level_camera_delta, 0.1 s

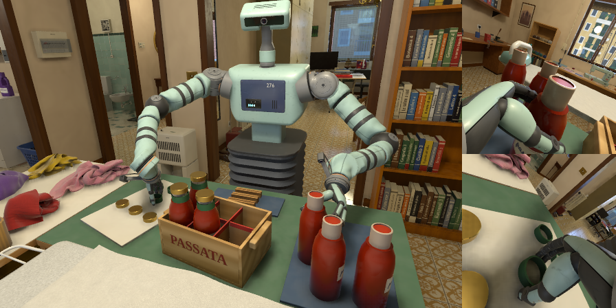R -292 512 914, 0 100 0, 2 0 100, 54, tips 12 6 104, 18 73 105, 3 73 106. L 199 401 598, -83 42 -36, -40 0 92, 76, tips 13 5 104, 18 -83 105, 4 -84 106. Base. Camera 534, -1 36 93, 100 3 0

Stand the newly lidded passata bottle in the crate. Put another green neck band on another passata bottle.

R500500500500500500490t501505501i500496500m500495500 L500500500500500500482t500489500i500511500m500510499 B500500500
